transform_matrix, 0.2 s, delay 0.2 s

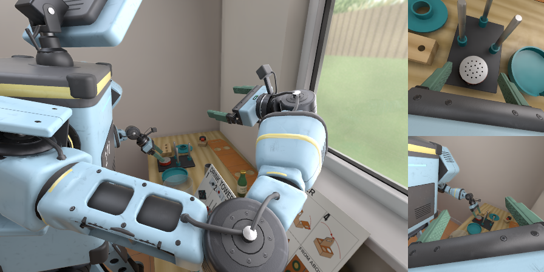R 416 -45 495, -44 89 -7, 81 43 40, 110. L 254 493 69, 64 -1 -76, -1 -100 0, 90. Base. Camera 192 -586 641, 26 88 -40, 96 -29 -1
right matrix: -0.393 0.806 -0.442 0.416 -0.121 0.431 0.894 -0.045 0.912 0.405 -0.072 0.495; gripper: 0.110
left matrix: 0.765 -0.010 0.644 0.254 -0.009 -1.000 -0.006 0.493 0.645 -0.001 -0.765 0.069; gripper: 0.090
base: 0.000 0.000 0.000

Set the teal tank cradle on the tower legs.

right matrix: -0.393 0.806 -0.442 0.416 -0.121 0.432 0.894 -0.045 0.912 0.404 -0.072 0.495
left matrix: 0.783 -0.010 0.622 0.246 -0.005 -1.000 -0.010 0.451 0.622 0.004 -0.783 0.097; gripper: 0.050
